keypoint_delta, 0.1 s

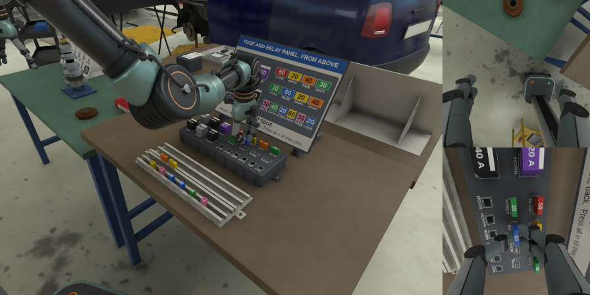R 78 498 730, 7 100 7, 68 -9 73, 2, tips 0 -10 144, 12 9 146, -12 9 146. L -728 358 994, 0 100 0, 96 0 -29, 126, tips 0 75 145, 12 -74 147, -12 -74 147. Base. Camera 1442, 1 59 81, 100 -1 0

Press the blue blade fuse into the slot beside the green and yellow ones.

R501505501502500503496501497t500529481i500476487m500477488 L500500500 B500500500
